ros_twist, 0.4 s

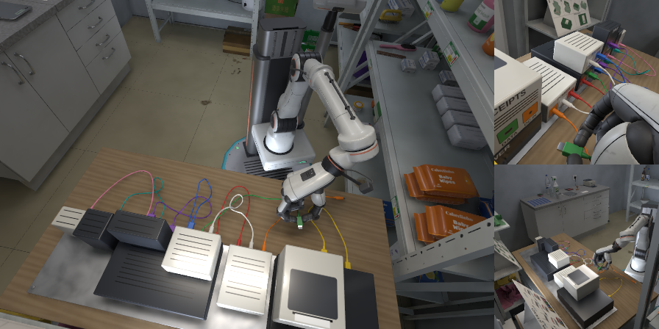R 627 -176 103, 36 -1 -93, -19 -98 -6, 2, tips 25 50 154, 26 82 156, 9 64 89, -14 62 79, -32 60 72. Base. Camera 854 -434 810, -54 18 -82, 24 97 5

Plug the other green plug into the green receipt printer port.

twist: {linear: {x: 0.055, y: 0.028, z: 0.014}, angular: {x: 0.00, y: 0.05, z: -0.48}}
gripper: {position: 0.000}
thumb: {thumb_x: 0.000, thumb_y: 0.000, thumb_z: 0.000}
index: {index_x: 0.000, index_y: 0.000, index_z: 0.000}
middle: {middle_x: 0.000, middle_y: 0.000, middle_z: 0.000}
ring: {ring_x: 0.000, ring_y: 0.000, ring_z: 0.000}
little: {little_x: 0.000, little_y: 0.000, little_z: 0.000}
cmd_vel: {linear: {x: 0.000, y: 0.000}, angular: {z: 0.000}}
